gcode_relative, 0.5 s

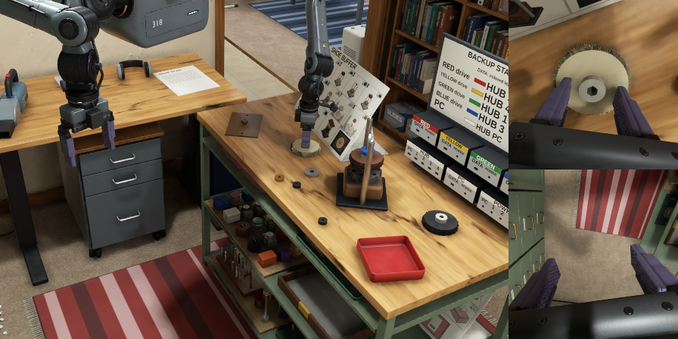R 300 -463 394, 0 0 -100, 0 100 0, 94. L 268 430 44, 0 0 -100, 56 -83 0, 56. Base. Camera 1325 -1101 1099, -54 64 -54, 75 66 3

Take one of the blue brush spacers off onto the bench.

T2 G91 G1 X70.2 Y-21.5 Z88.9 A0.0 B0.0 C0.0 S66.3
